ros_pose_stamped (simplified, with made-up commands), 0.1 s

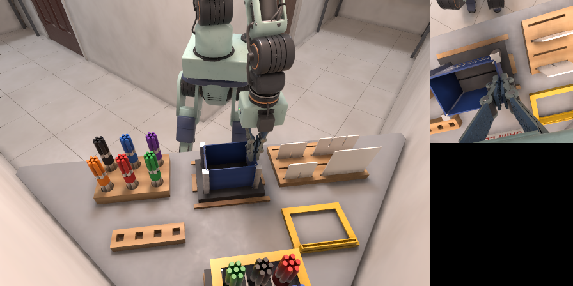R 440 163 118, 0 0 -100, -25 97 0, 2. Base. Camera 887 119 625, -68 -9 -73, -13 99 0
pose: {position: {x: 0.4401, y: 0.1630, z: 0.1180}, orientation: {x: 0.125, y: -0.992, z: 0.001, w: 0.002}}
gripper: {position: 0.0016}
base: {forward: 0.0000, left: 0.0000, turn_left: 0.000}

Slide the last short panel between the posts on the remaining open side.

pose: {position: {x: 0.4396, y: 0.1628, z: 0.1163}, orientation: {x: 0.125, y: -0.992, z: 0.001, w: 0.002}}
gripper: {position: 0.0000}
base: {forward: -0.0001, left: 0.0000, turn_left: 0.000}
